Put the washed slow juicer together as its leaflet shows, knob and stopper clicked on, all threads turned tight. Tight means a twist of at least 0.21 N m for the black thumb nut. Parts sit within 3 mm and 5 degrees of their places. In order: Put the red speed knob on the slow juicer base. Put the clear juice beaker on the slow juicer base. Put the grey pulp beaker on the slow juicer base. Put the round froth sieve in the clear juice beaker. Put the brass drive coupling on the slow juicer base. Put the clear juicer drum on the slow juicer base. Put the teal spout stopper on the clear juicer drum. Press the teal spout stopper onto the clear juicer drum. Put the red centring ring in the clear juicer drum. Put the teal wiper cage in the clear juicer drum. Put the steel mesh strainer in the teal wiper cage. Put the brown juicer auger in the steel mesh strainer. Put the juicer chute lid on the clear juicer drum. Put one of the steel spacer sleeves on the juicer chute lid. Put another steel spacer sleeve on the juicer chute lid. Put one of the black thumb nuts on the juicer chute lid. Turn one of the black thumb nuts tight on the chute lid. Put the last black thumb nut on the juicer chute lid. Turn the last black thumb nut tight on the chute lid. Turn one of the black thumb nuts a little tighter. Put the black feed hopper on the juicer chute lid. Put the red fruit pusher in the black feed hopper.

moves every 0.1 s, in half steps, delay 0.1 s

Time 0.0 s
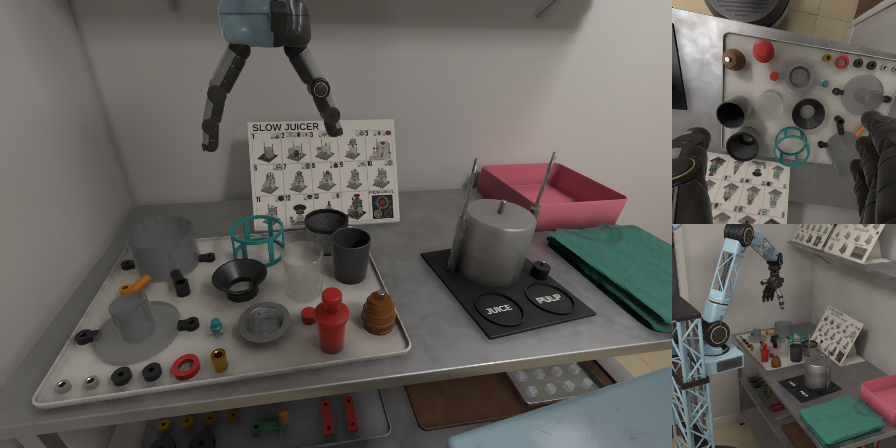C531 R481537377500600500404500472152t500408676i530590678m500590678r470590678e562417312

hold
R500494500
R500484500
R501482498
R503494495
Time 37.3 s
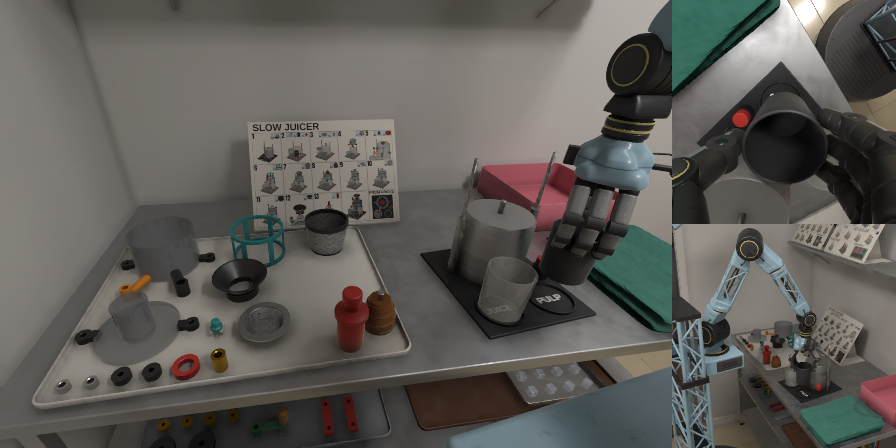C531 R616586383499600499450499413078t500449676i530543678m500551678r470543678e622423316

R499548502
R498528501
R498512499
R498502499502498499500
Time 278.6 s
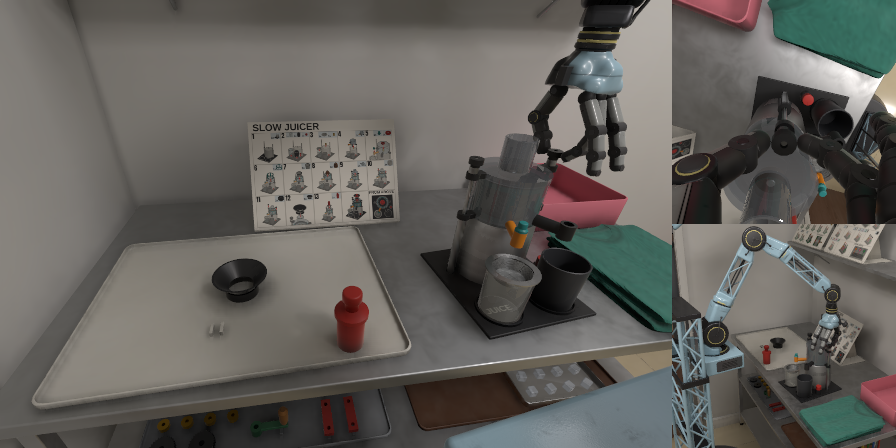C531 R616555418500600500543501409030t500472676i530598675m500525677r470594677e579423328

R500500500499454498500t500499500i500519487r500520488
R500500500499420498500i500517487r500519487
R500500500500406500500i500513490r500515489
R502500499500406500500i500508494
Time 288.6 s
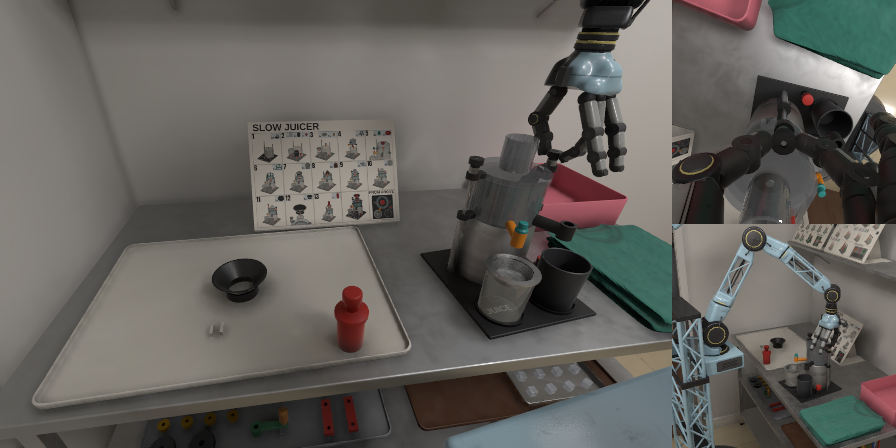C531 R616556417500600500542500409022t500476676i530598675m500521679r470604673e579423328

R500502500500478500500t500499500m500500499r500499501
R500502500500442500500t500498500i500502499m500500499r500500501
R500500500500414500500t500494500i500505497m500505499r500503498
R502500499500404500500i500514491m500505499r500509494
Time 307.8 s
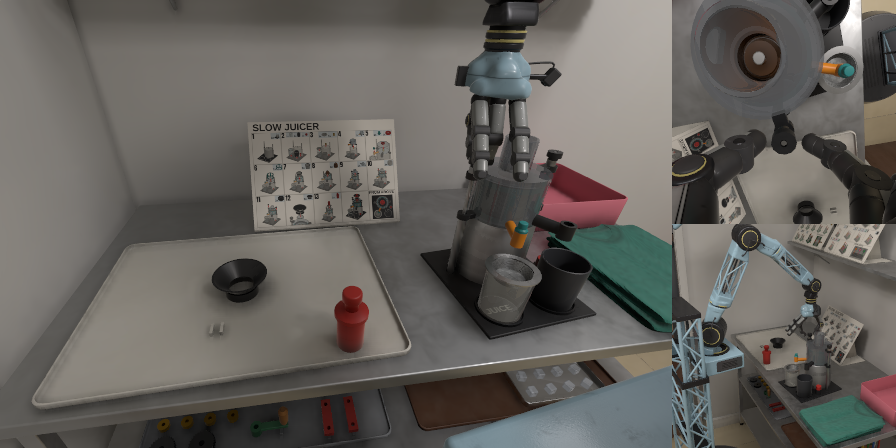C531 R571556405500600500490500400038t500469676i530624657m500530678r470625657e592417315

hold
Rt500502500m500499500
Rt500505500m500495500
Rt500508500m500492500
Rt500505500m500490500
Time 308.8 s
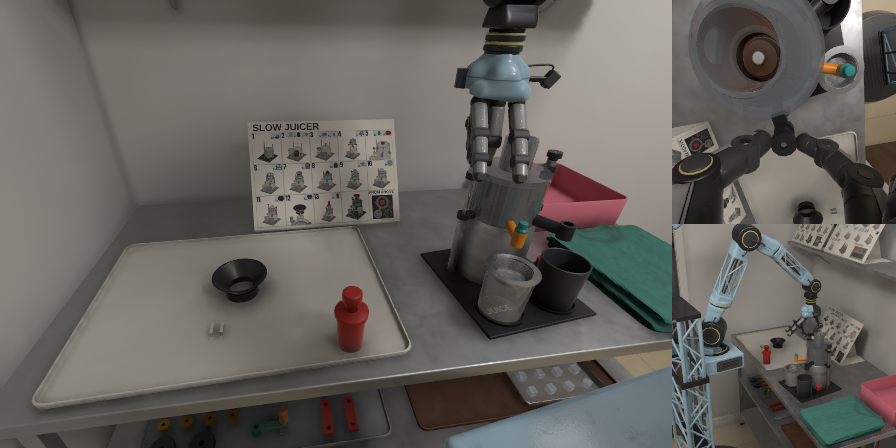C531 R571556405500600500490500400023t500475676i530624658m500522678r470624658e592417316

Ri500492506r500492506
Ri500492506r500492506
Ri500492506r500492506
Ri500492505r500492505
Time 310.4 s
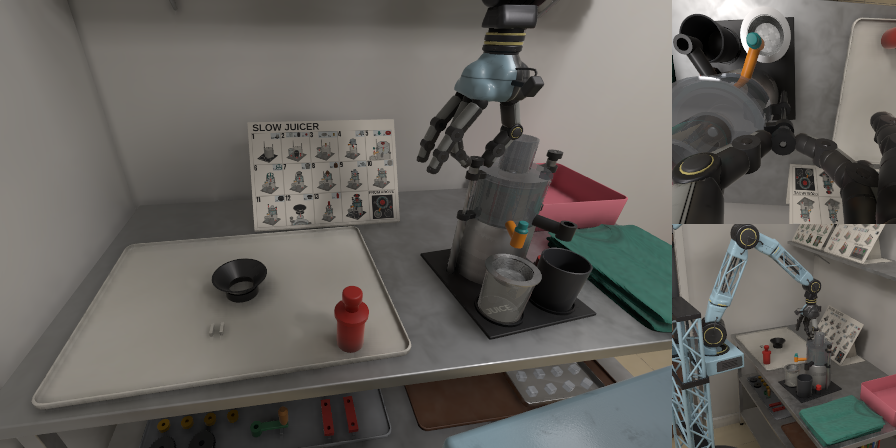C531 R571556406500600500400500491020t500476676i530599675m500520677r470594676e585416315

R501500498500594500500
R501500498500594500500
R499500498500596500500
R499500498500596500500
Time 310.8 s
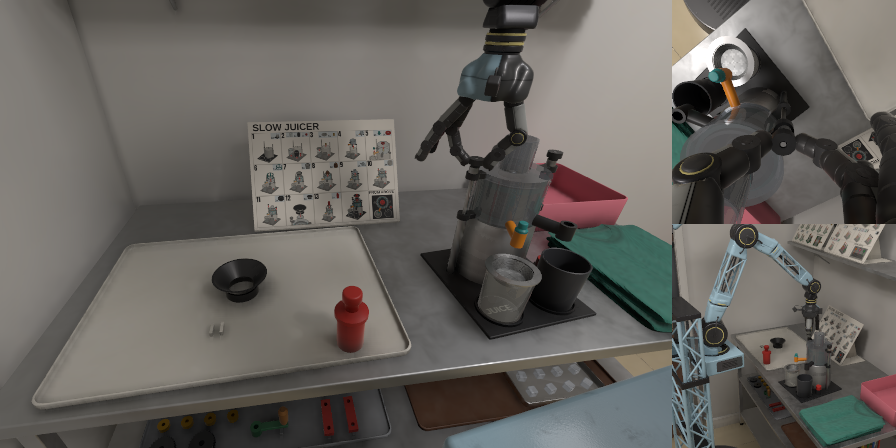C531 R571556406500600501416500554021t500476676i530599675m500520677r470594676e582416314

R499500498500594500500
R499500498500594500500
R499500498500596500500
R502500499500596500500
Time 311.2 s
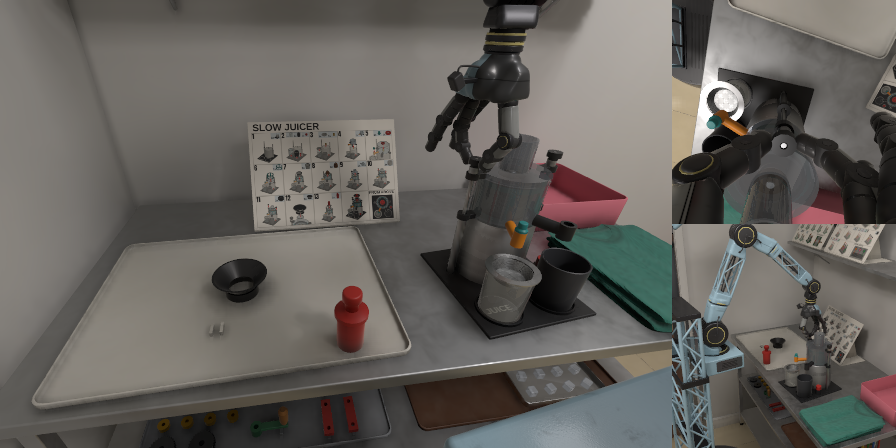C531 R571556405500600500466500594021t500476675i530599675m500521678r470594676e579416314

R506500500500596500500
R504500499500594500500t500511496i500499500m500483493
R500498500500568500500t500505498m500492497
R500498500500532500500t500501500i500501500m500499500
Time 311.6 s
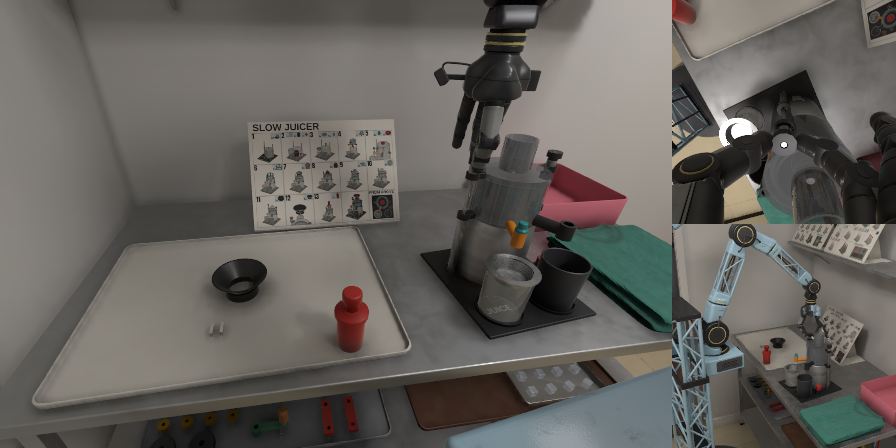C531 R571556405500600500530500595022t500477675i530598675m500522678r470594676e575416314

Rt500499500i500501500m500499500
Rm500499500
R501500502500474500500t500500499m500500499
R501502502499438498500t500499499i500503498m500501499r500504498
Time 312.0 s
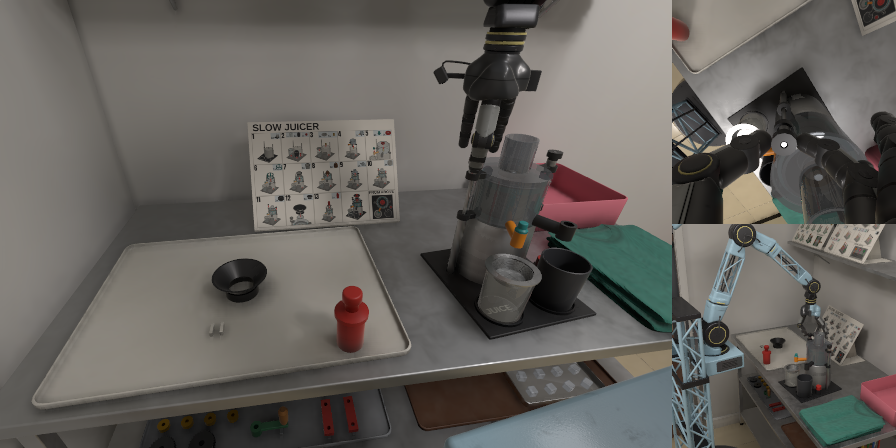C531 R571556406500600500536500593026t500474676i530599675m500523678r470594676e575416313

R502500499500414500500t500503499i500525483m500494498r500530482
R500500500500408500500t500509498i500519487m500486496r500523487
R500498500500408500500t500513496i500505496m500480493r500508496
R500500500500408500500t500513496i500494504m500481493r500496503
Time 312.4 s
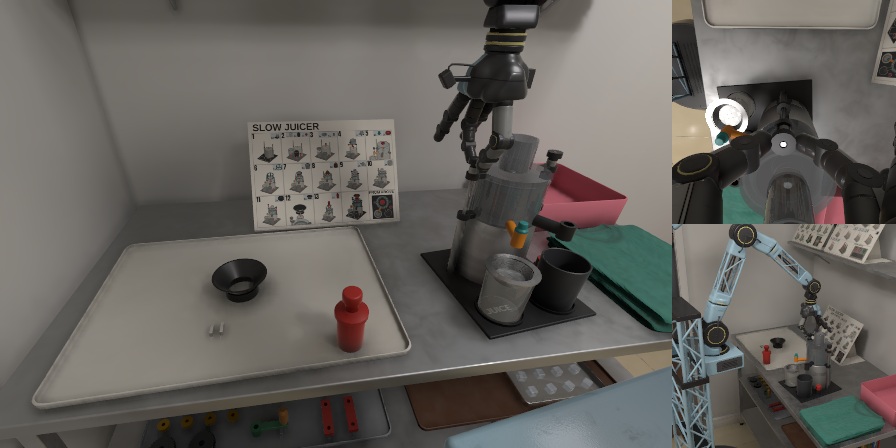C531 R571556406500600500478500598022t500476675i530617664m500521677r470617663e577416314

R500500500500410500500i500492505m500481493r500496503
R498500499500458500500i500492505r500499501
R495500495500520500500t500511496i500492505r500499501
R495500495500540500500i500492505r500499501
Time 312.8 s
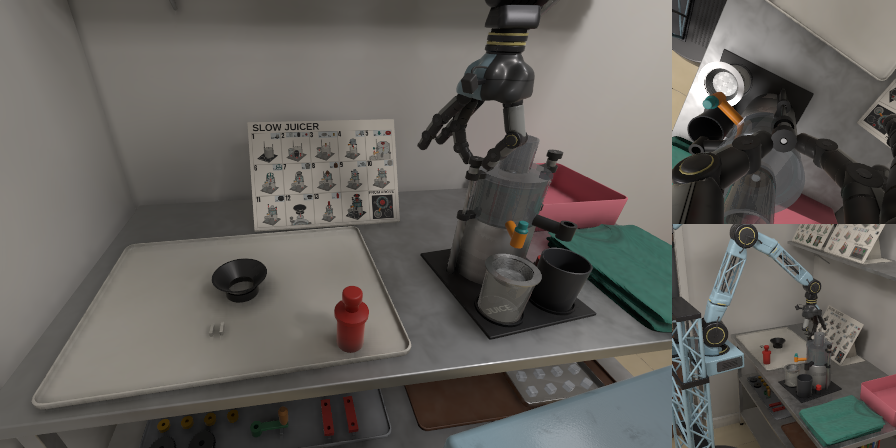C531 R572556406500600501440499580020t500477675i530607670m500521677r470610669e580416314

R493500496498524501500i500492504m500481493
Ri500493504r500499501
Ri500494503
hold
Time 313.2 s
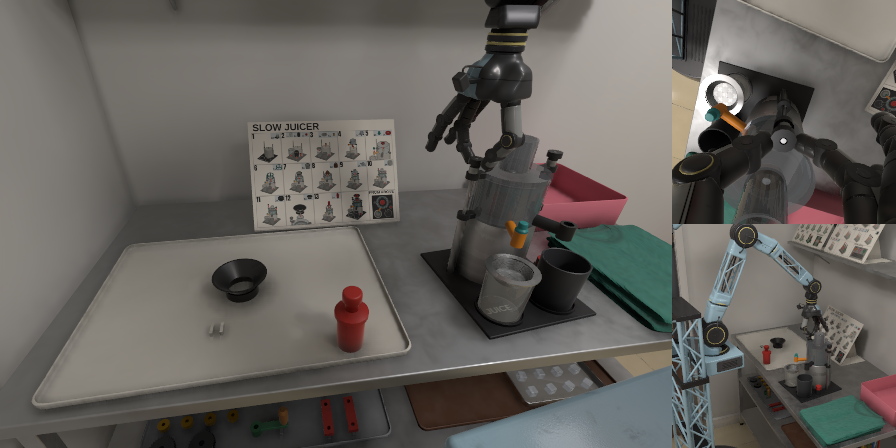C531 R572556406501600500453500588020t500477675i530598675m500520677r470609670e579416314

R493500496500512500500t500516494i500499500m500475489
R493500496500538500500t500520492m500469486
R493500496500552500500t500521492i500499500m500468485
R491500496500538500500t500521491
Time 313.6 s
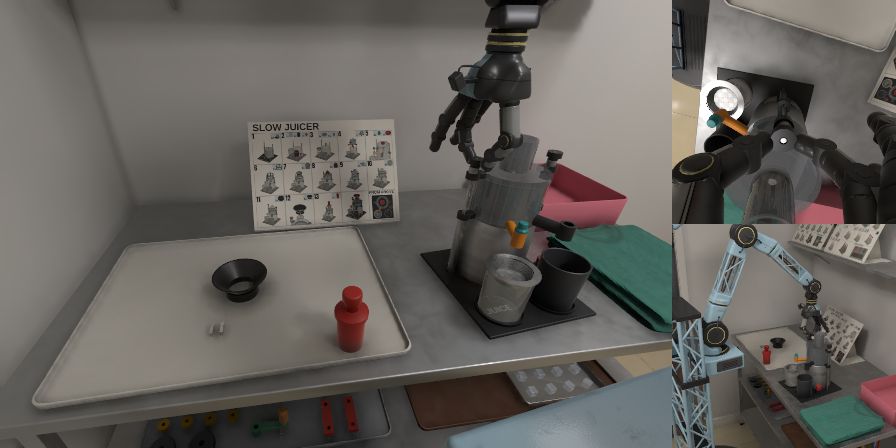C531 R572556406501600501467500594018t500477675i530596676m500519677r470606671e579416314

hold
hold
R487500497501532502500
R487500497501562502500
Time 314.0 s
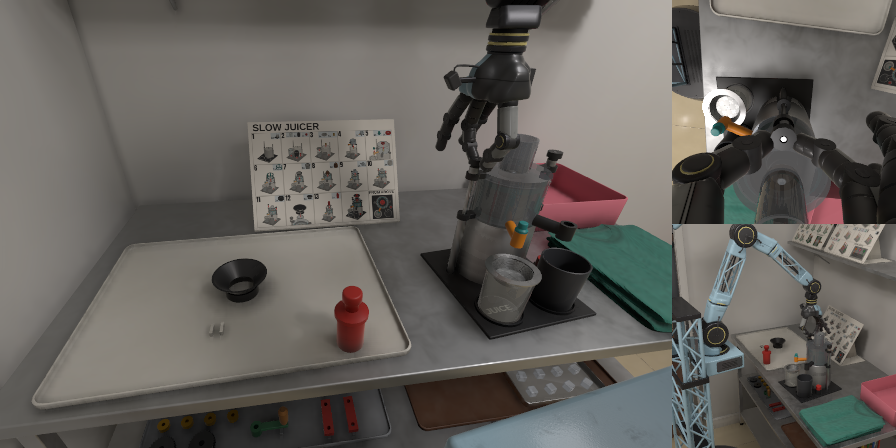C531 R573556406501600501477500597018t500477675i530594676m500518677r470606671e578416314

R487498497501578502500
R485500498500574500500
R485500500500550500500
hold
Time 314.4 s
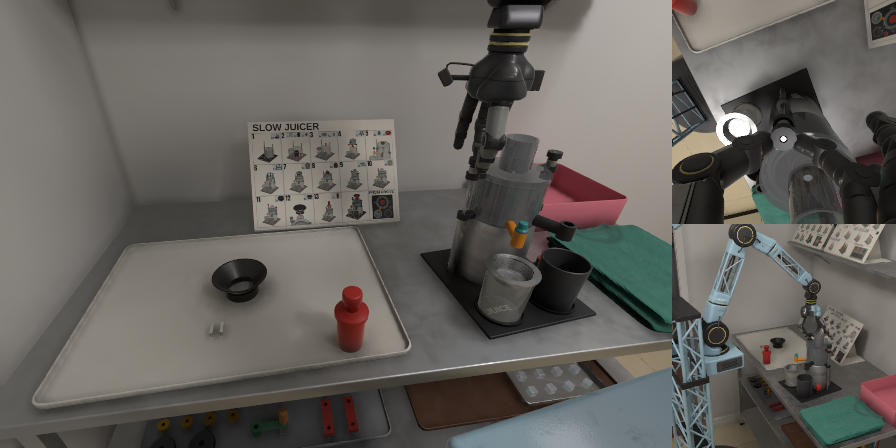C531 R573556405501600501524499597019t500477675i530594676m500519677r470606671e576416313

hold
hold
R492498502t500511496m500483493r500501499
Rt500501500m500499500r500501500
R492496502t500499500m500501500r500501500
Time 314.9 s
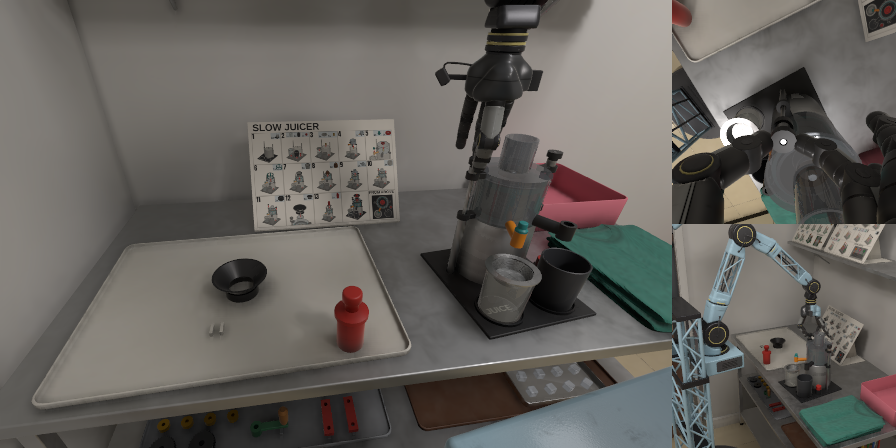C531 R572556405501600501528499596020t500477675i530594676m500520677r470606672e575416313

hold
R496496501t500500499
R498496501t500499500m500500499
Rt500496500i500502499m500504500r500502499
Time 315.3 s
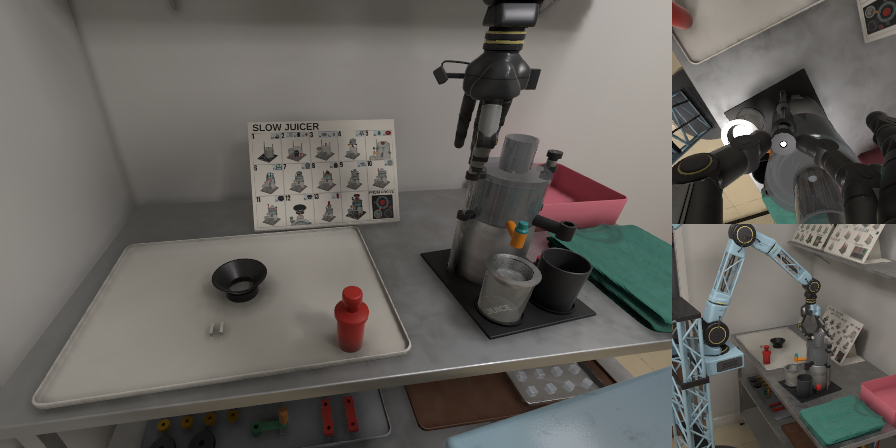C531 R571556406501600500528499596024t500475675i530594676m500522678r470606672e575416313

Rt500494500i500515492m500506500r500508494
Ri500520489r500511492
Rt500498500i500517490
Ri500514490r500511491
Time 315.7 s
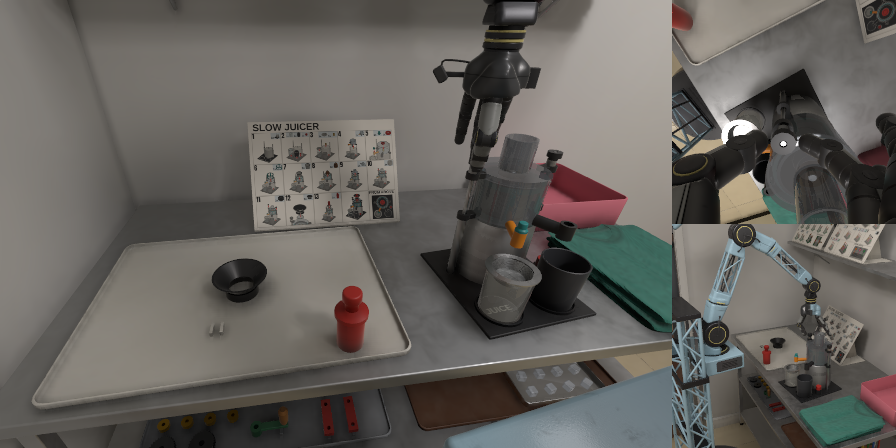C531 R571555406501600501529499596034t500470675i530607670m500527678r470612667e575416313

R500492500i500511491r500509492
R500478500i500509493
R487472497
R463476494
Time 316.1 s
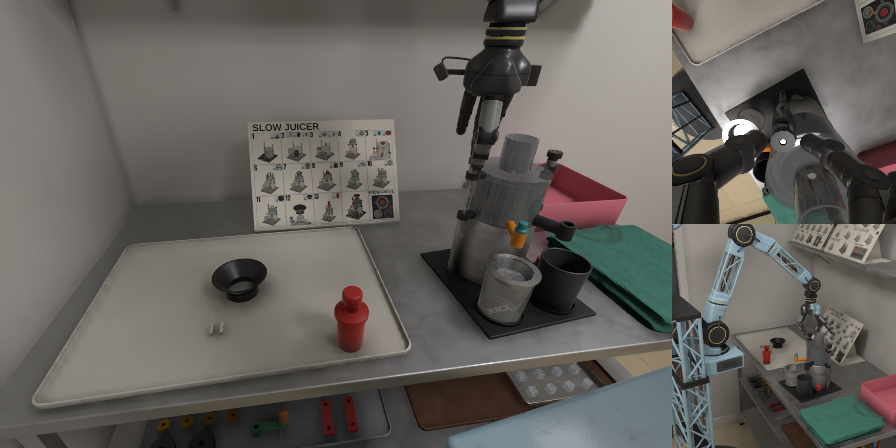C531 R571554406501600501529499596035t500469675i530622659m500528678r470623658e575416312

R433494490t500496500m500505500
R407510486t500492500m500508500
R394524484t500489500m500511500
R389532483t500488500m500511500
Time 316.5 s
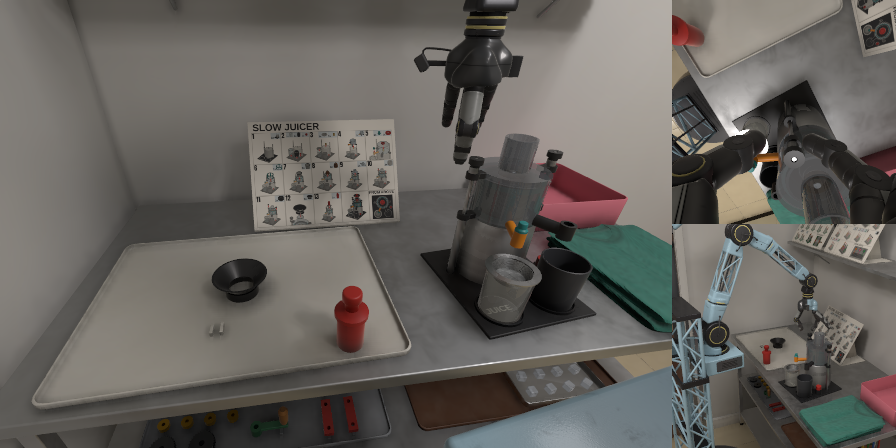C531 R559552404501600501529499596042t500467676i530624657m500532678r470624657e573415310

R387538484499498502500t500488500m500511500
R387540484t500488500m500511500
R390540485t500488500m500512500
R389538483501498502500t500488500m500512500
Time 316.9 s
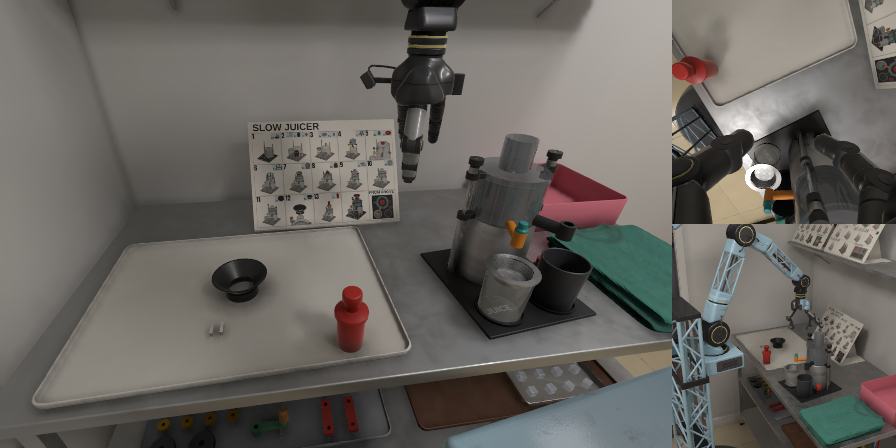C531 R537559401501600500528500596069t500453676i530624657m500545678r470624657e564418314

R389538483t500487500m500512500
R389538483501498502500t500487500m500512500
R389540483t500487500m500511500
R389540483500498500500t500488500m500511500
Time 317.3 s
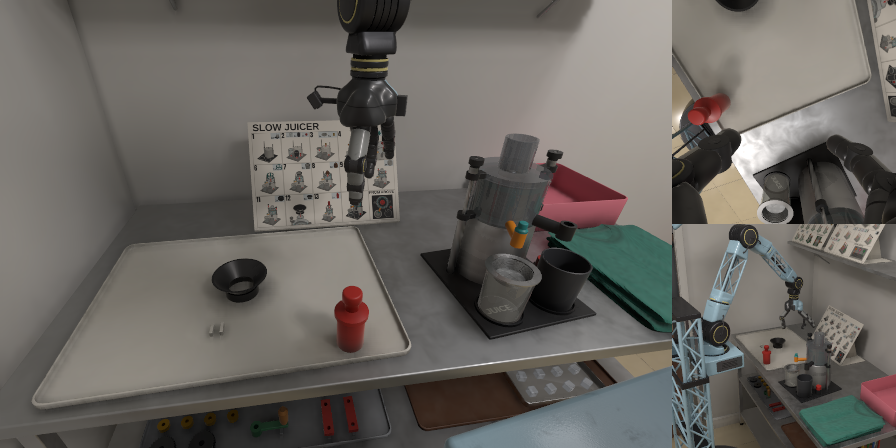C531 R514567397501600500527500596097t500439676i530624657m500560678r470624657e554422319

R390540485501498502500t500489500m500510500
R388540485501498502500
R389540483501498502500
R391542482t500498500
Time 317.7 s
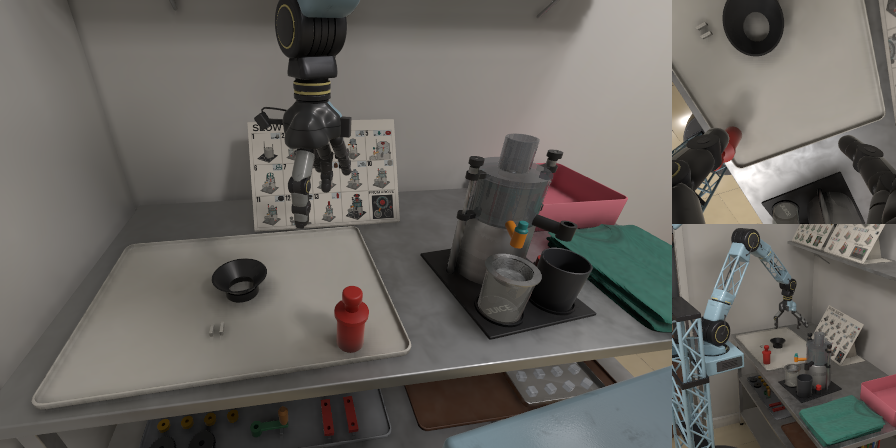C531 R492575394501600500526500597122t500427676i530624657m500572678r470624657e541429324

R394548484501498502500
R399558487
R407568486501498502500
R418578488
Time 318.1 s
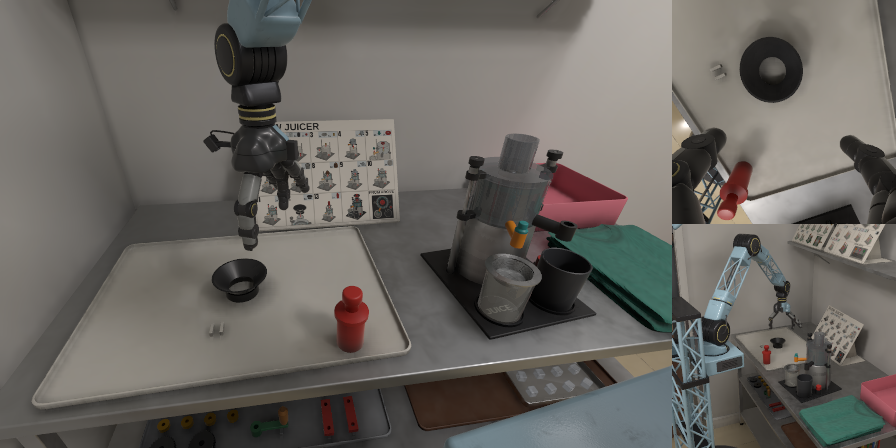C531 R470585391501600499525501597125t500425676i530624657m500573678r470624657e527438327

R437582490
R461578494
R481564499
R494544500
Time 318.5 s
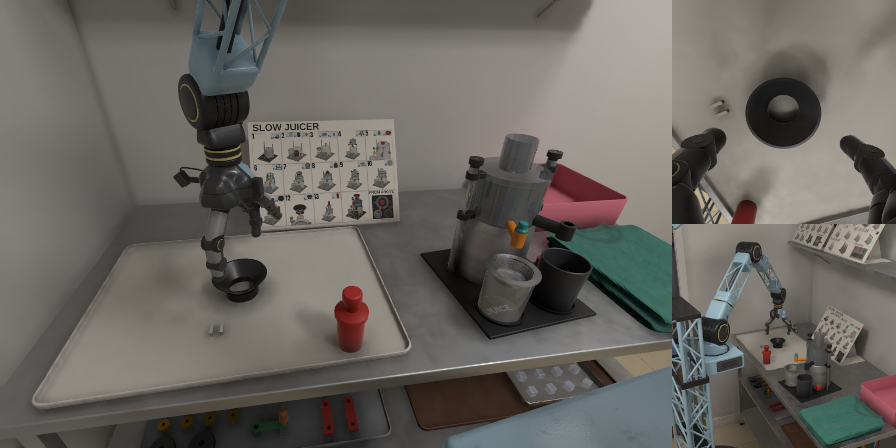C531 R456601389501600499524501597125t500425676i530624657m500573678r470624657e515450332

R500526500
R502512499
hold
hold
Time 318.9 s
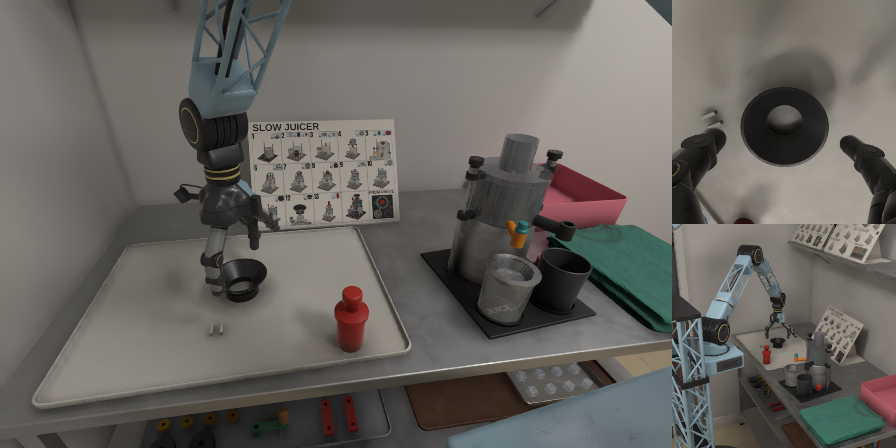C531 R455607389500600499524500597125t500425676i530624657m500573678r470624657e512454334

hold
R500514500
R500530500t500503500m500498500
R499546498t500506500m500495500
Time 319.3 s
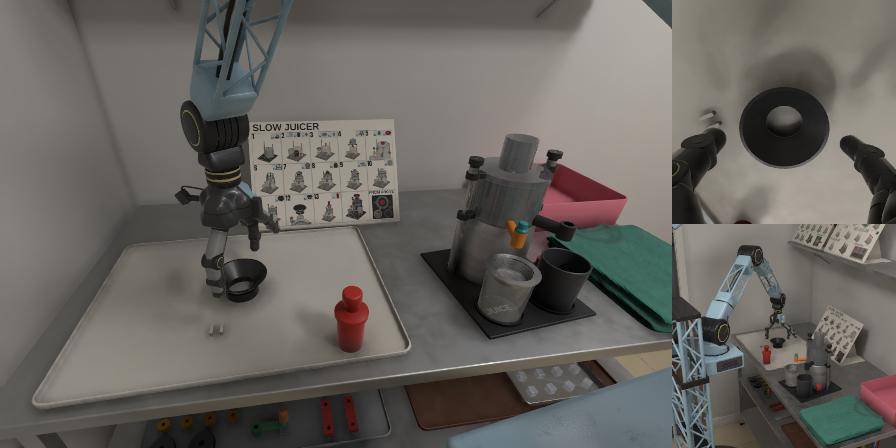C531 R455609389500600500524500597125t500425676i530624657m500573678r470624657e512454334

R499548498t500509500m500492500
R502540499t500510500m500490500
R501528502t500508500m500489500
Rt500506500m500489500
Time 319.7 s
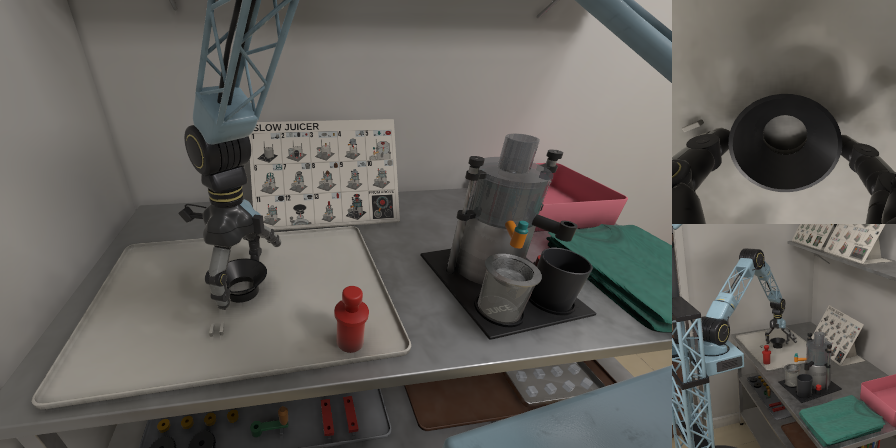C531 R455618389500600499524500597106t500434676i530624657m500564678r470624657e509460337

Rt500506500m500495500
Rt500503500m500496500
Rt500498500i500499501m500495500r500499501
R500500500t500503501i500495504m500486500r500495504
Rt500510501i500493506m500478499r500493506
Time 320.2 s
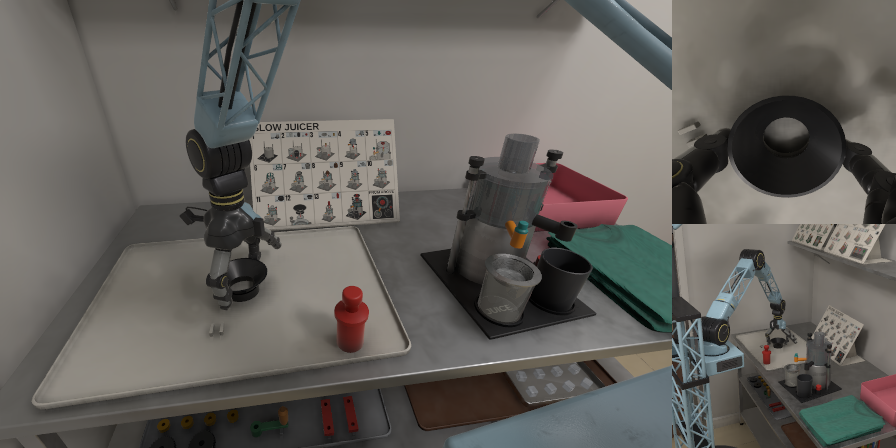C531 R455619389500600500524500597096t500437676i530624657m500556678r470624657e508461337

Rt500512501i500492506m500481499r500492506
Rt500518499i500492506m500478497r500492506
Rt500515499i500492506m500482498r500492506
Rt500512500i500492505m500485499r500492505
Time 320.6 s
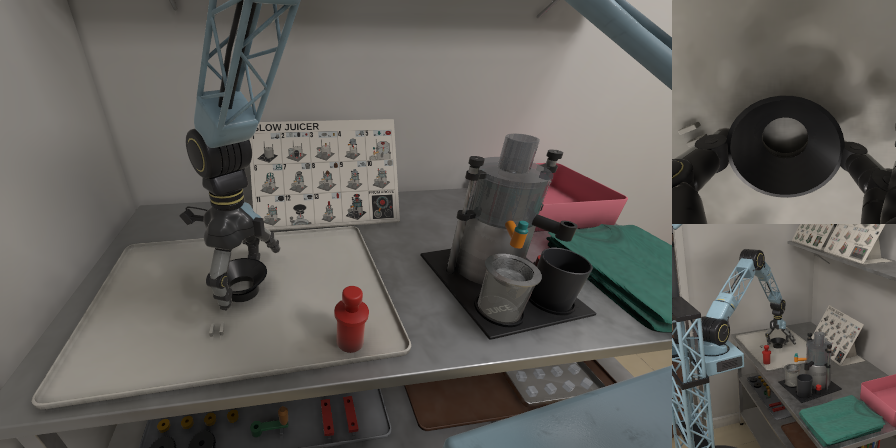C531 R455619389500600500524500597090t500437676i530615665m500551677r470615664e508461337

Rt500508500i500492505m500488500r500492505
R502492499t500505501i500492505m500492501r500492505
R502478499t500504501i500492504m500494501r500493504
R502458499t500503500i500497502m500494500r500497502
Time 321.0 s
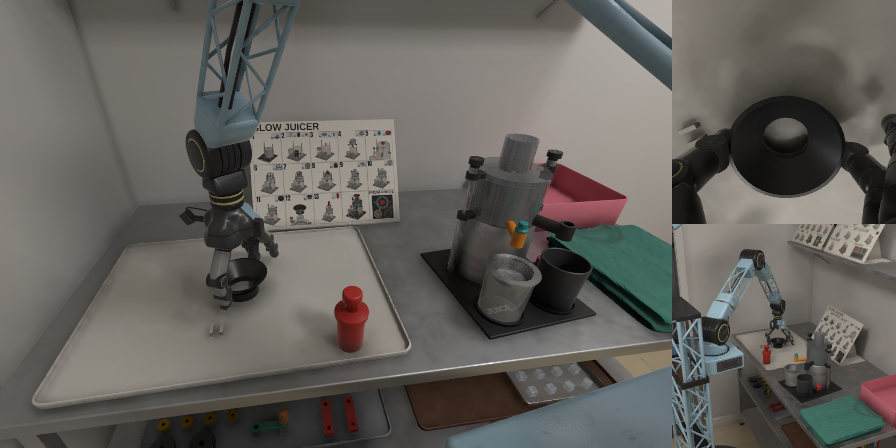C531 R455619389500600500524500597091t500438676i530606671m500552677r470606670e508461337

R504438501t500506500i500500499m500491500r500501500
R513418503t500510500i500499500m500486499r500498501
R528400505t500511500i500496502r500495502
R546394508t500509500i500495503r500495503
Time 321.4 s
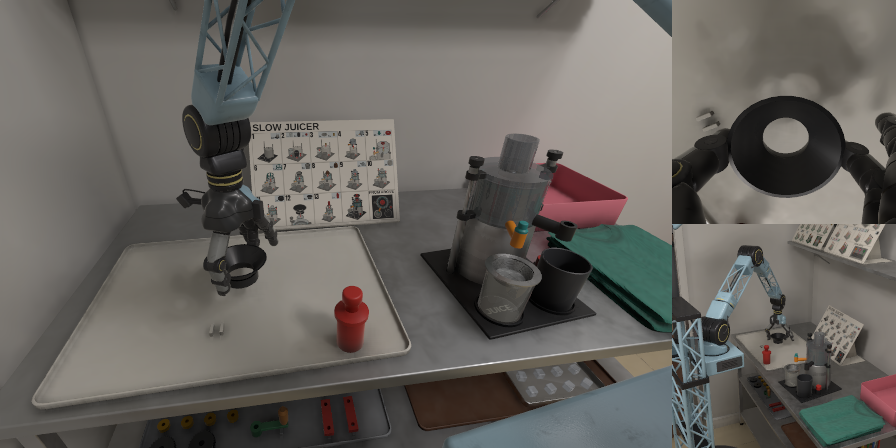C531 R456607389500600500524500597092t500438676i530602673m500553678r470603672e513453334

R561398510t500508501i500495503m500488500r500495502
R572410513t500506500m500490500r500496502
R583418514m500491500
R591426514t500505500i500501499m500492500r500501500
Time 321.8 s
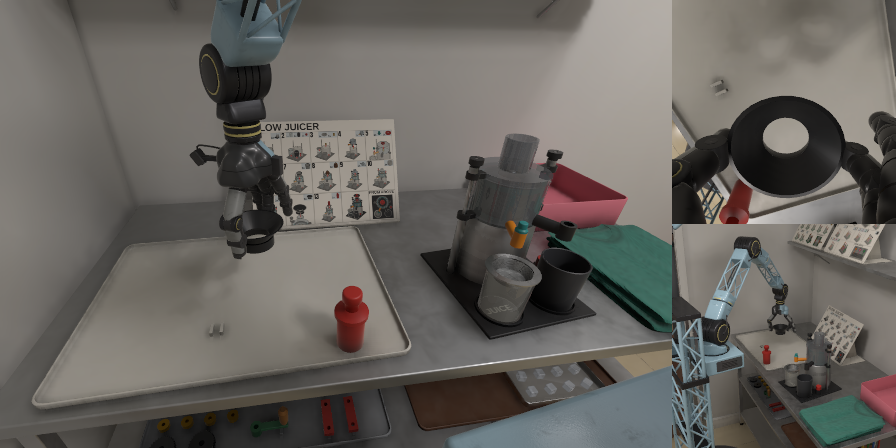C531 R467587391500600500524500597091t500438676i530596676m500552677r470596675e525440328

R598432516t500508501i500503498m500487500r500503498
R602440517t500512500m500480498
R602442517t500514500i500501500m500480498r500501500
R602444517i500498501r500498501
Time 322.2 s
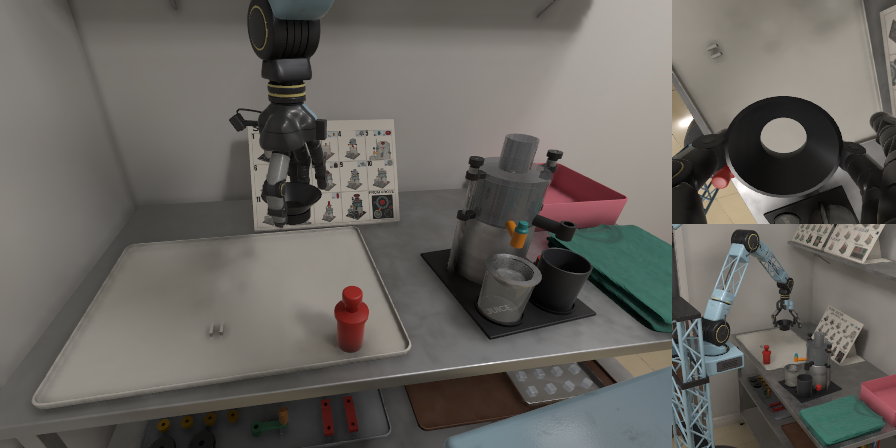C531 R486573394499600500524500597085t500440676i530598674m500549677r470598675e540429323

R602444517i500497502
R604446517i500497501r500497501
R604446517t500513500i500498501
R606446516
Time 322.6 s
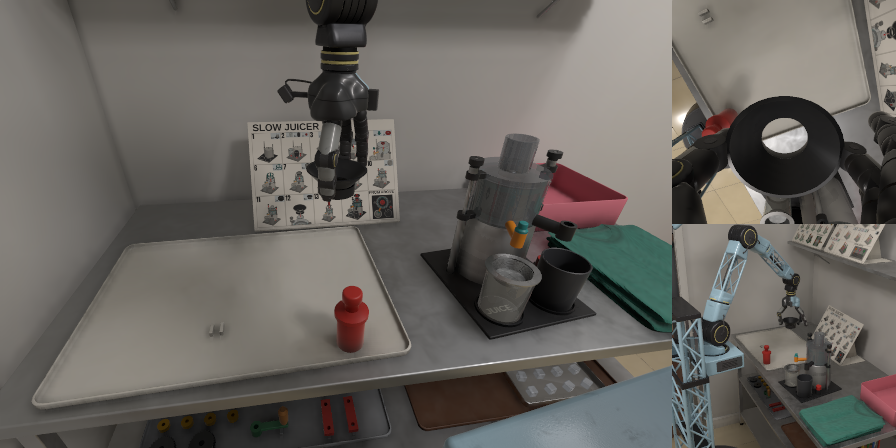C531 R507562397499600500524500597087t500440676i530596676m500550677r470596676e553422317

R605448519
R605450519
R607452518
R609452518
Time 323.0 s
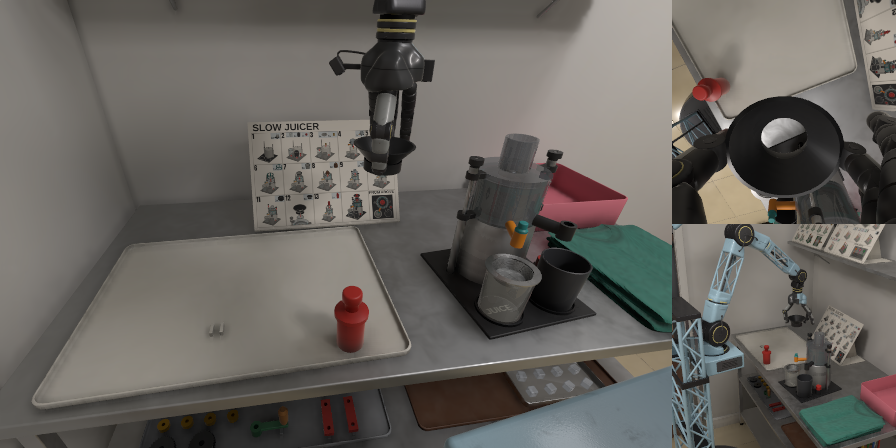C531 R528551401499600500524500597085t500441675i530595676m500549677r470595676e564417311

R609456518
R609460518499498498500
R611462519
R613466518
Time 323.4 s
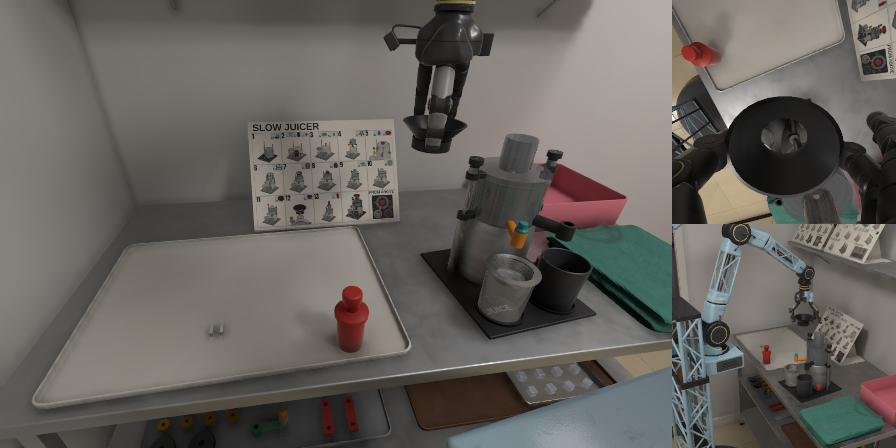C531 R551542404499600500524500597085t500441675i530595676m500549677r470595676e572414307

R613472518
R613478518
R611480519
R600484518
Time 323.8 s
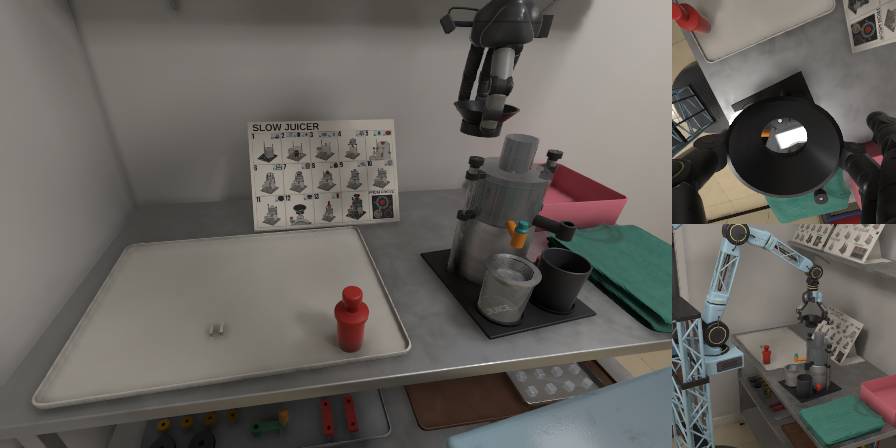C531 R573536408500600500523500597085t500441675i530595676m500549677r470595676e578413305

R585490514
R561496510
R539502506
R519510503
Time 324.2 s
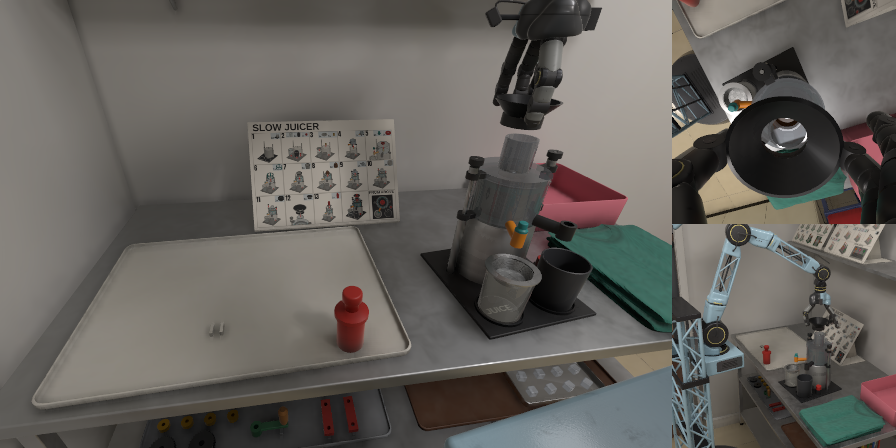C531 R591534411500600499523501597085t500441675i530595676m500549677r470595676e581414308

R508518500
R502518499
R500510500
hold
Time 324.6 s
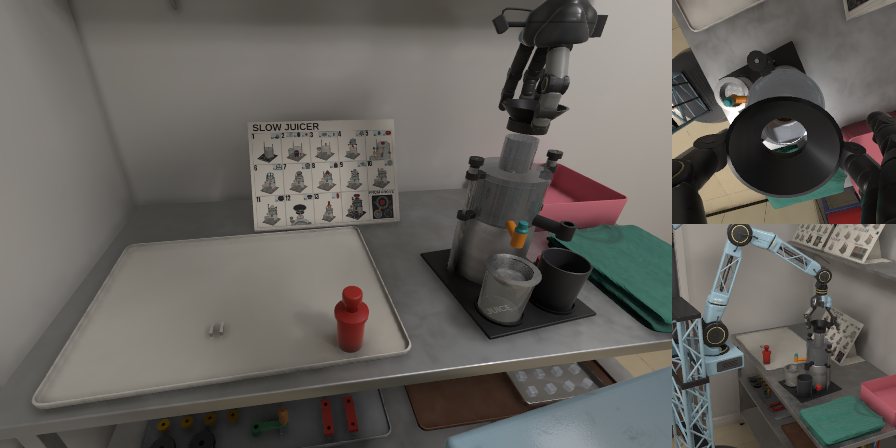C531 R594537411500600499523501597085t500441675i530595676m500549677r470595676e581414309

hold
R496508501
R495516504499500498500
R497520503
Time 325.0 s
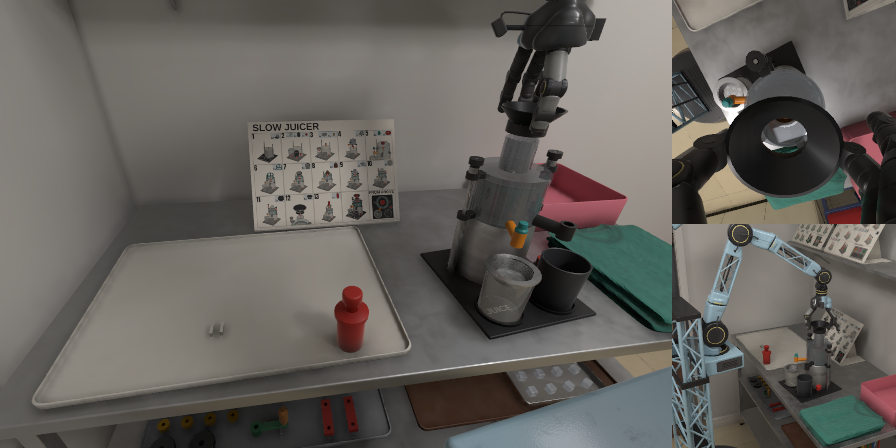C531 R593538411500600500524500597085t500441675i530595676m500549677r470595676e581415310

R498518501
R499518498
R500518500
R500516500
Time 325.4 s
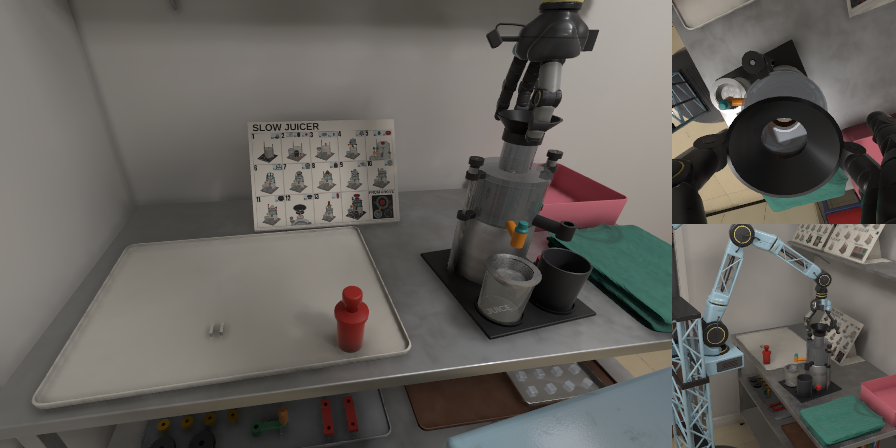C531 R593542411501600499523500597085t500441675i530595676m500549677r470595676e581415312

R500512500
hold
R500502500
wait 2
R500500500t500506501m500490500
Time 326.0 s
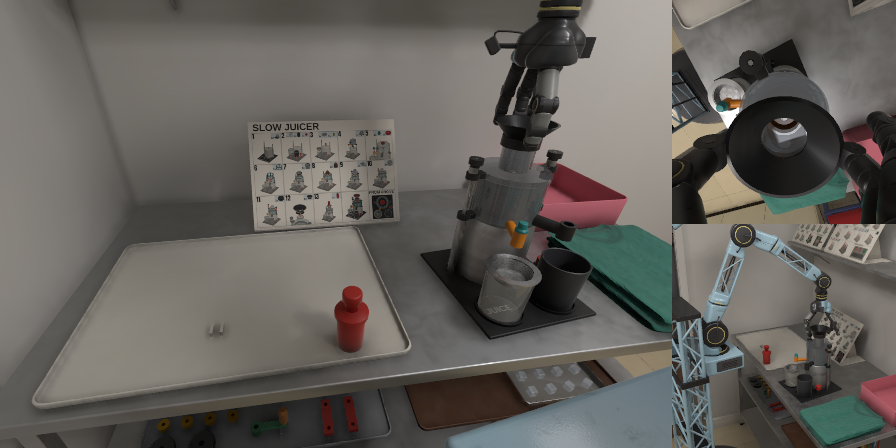C531 R593544411501600499523500597086t500440676i530595676m500549677r470595676e581416313

R500498500t500499500m500499500
Rm500500501
Rm500501500
Rt500500501
hold
Rt500495501i500502499m500503500r500502499
R500494500t500486501i500515492m500512500r500514492
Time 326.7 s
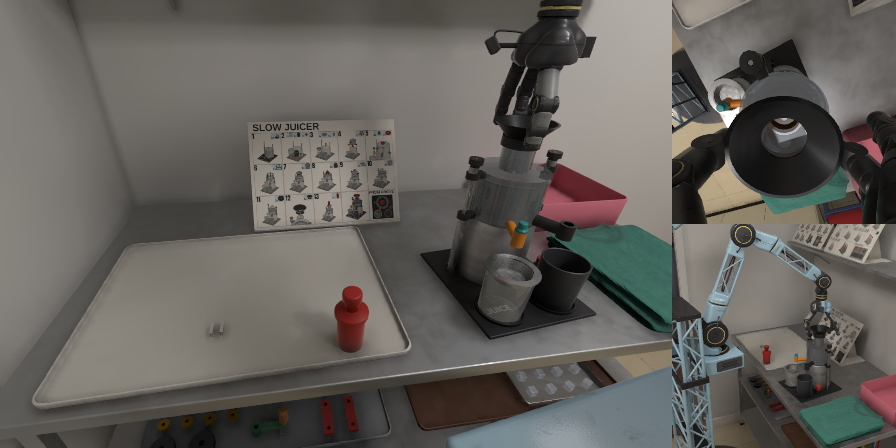C531 R593544411501600499523500597091t500438676i530595676m500552677r470595676e581416313

R500480500t500478500i500517491m500520500r500520489
R497460497t500484499i500516490m500517500r500518489
R482442486t500492499i500515489m500509500r500513491
R461438473t500504499i500514489m500494500r500512491
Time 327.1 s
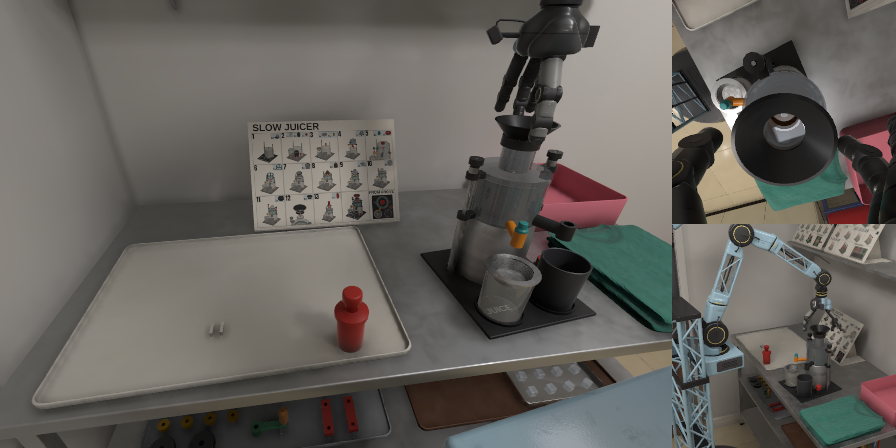C531 R593539411501600499524500597128t500420677i530613666m500571678r470615665e581415311

R435452454t500509499m500488500
R416476443t500512499m500487500
R405500435t500511500m500489501
R403516436t500509500m500489500
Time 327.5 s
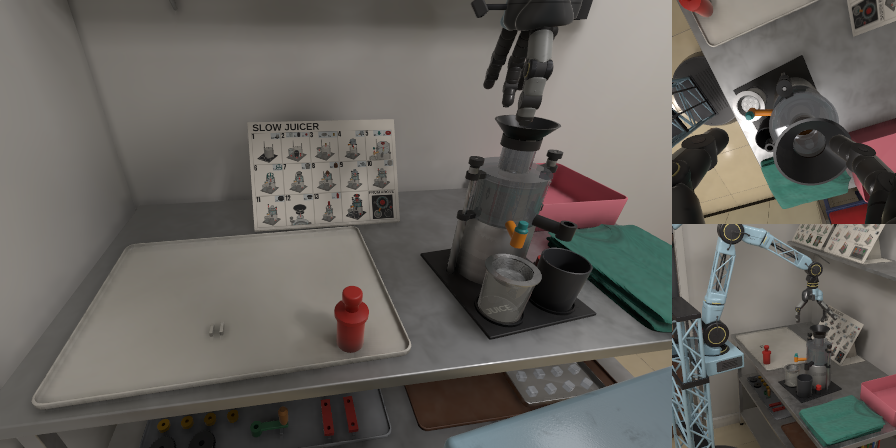C531 R579531402501600500524500597107t500429676i530625657m500559678r470625657e580412299

R405530435t500508500m500489500
R408538436t500508500m500489500
R408544438t500509500m500489500
R411546440t500510500m500488500
